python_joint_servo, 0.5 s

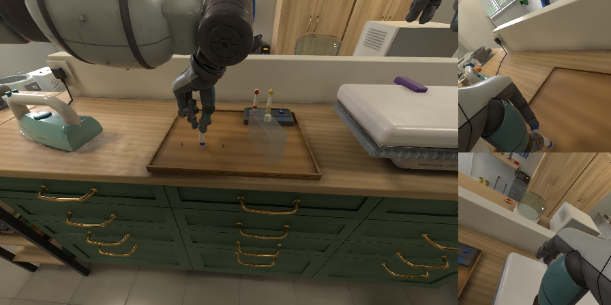R joints 149 48 -75 104 -98 97 -126, 730 -186 321, 0 0 -100, 100 0 0, 119, tips 21 -14 152, 30 130 154, 6 130 155. L joints 152 48 -105 124 85 -114 142, 631 235 84, 0 -2 -100, -30 -95 1, 1, tips 21 -44 153, 24 -74 154, 9 -56 79. Torso joints 283. Camera 257 26 342, 73 24 -65, 31 -95 0
right.servo_j([2.598, 0.833, -1.305, 1.810, -1.713, 1.688, -2.195])
right.gripper.move(0.119)
right.move_thumb(0.021, -0.014, 0.152)
right.move_index(0.030, 0.130, 0.154)
right.move_middle(0.006, 0.130, 0.155)
left.servo_j([2.659, 0.842, -1.826, 2.161, 1.490, -1.992, 2.471])
left.gripper.move(0.001)
left.move_thumb(0.021, -0.044, 0.153)
left.move_index(0.024, -0.074, 0.154)
left.move_middle(0.009, -0.056, 0.079)
torso.move(0.283)

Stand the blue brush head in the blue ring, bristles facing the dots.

right.servo_j([2.597, 0.834, -1.305, 1.810, -1.713, 1.687, -2.196])
left.servo_j([2.729, 0.761, -1.938, 2.072, 1.675, -2.008, 2.748])
left.gripper.move(0.000)
left.move_thumb(0.022, -0.044, 0.153)
left.move_index(0.024, -0.073, 0.154)
left.move_middle(0.009, -0.056, 0.078)
